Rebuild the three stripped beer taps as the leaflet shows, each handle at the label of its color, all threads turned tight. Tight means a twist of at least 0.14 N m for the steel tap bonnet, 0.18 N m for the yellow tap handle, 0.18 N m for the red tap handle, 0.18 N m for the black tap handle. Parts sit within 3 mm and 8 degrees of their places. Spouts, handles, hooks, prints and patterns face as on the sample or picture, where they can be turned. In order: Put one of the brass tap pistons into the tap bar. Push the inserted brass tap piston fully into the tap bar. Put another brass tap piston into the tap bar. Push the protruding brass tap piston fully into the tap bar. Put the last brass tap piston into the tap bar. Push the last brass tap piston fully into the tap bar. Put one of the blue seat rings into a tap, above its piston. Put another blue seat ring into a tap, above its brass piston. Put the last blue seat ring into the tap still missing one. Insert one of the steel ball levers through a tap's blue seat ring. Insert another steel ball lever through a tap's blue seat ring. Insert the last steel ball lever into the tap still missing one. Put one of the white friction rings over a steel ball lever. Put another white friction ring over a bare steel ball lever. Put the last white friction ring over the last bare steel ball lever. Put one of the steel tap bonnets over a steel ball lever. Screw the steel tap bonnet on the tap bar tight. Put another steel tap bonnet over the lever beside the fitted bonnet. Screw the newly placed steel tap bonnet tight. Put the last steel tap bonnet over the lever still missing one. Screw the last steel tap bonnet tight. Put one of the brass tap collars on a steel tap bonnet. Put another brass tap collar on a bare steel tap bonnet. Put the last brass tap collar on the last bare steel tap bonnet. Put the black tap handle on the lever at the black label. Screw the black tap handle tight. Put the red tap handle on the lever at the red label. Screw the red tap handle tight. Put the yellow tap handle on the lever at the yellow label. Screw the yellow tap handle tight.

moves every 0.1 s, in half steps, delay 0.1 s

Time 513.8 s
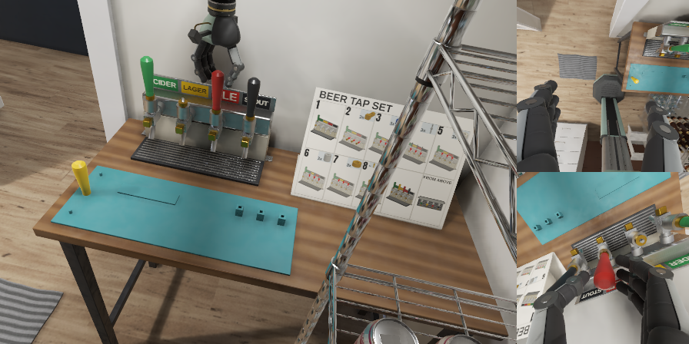C542 R487599445501600499409501541039t500471645i523527646m500528647r477527646e485502374 L357535439499600499599501483126t500576645i523426647m500426647r477426647e302454385

R497498498500394500500
R497498498500392500500e494502505
R497496498499394502500e495512507
R498498499499394502500
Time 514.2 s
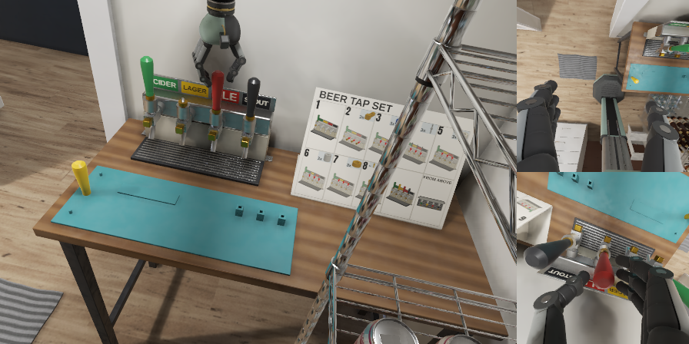C542 R487598446501600500407501463039t500471645i523527646m500528647r477527646e485501374 L357535439499600499599501483126t500576645i523426647m500426647r477426647e302454385

R498500499500394500500e494504505
R497498498500394500500e498510503
R496498495500394500500
R497496498500394500500e494502505
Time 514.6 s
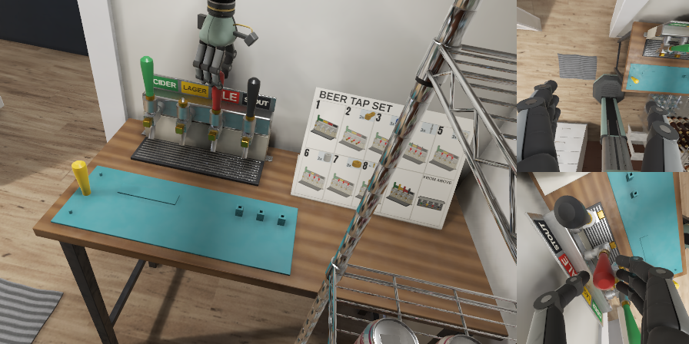C542 R487599446500600500462501408039t500471645i523527646m500528647r477527646e485502374 L357535439499600499599501483126t500576645i523426647m500426647r477426647e302454385

R495496497499396502500
R496500495499396502500e494506505
R497498498502394501500e497508505
R498498496500392500500e497510505
